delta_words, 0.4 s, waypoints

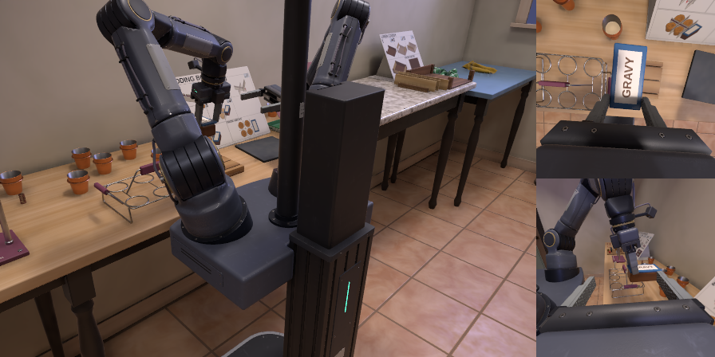R -36 351 1275, -83 7 -55, -56 -11 82, 110. L -177 390 1209, -18 97 18, 71 0 70, 57. Base. Camera 598, 1 44 90, 100 -3 0

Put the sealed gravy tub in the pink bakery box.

R right 0 L right 1 tipaway 0 close 6 B487421500
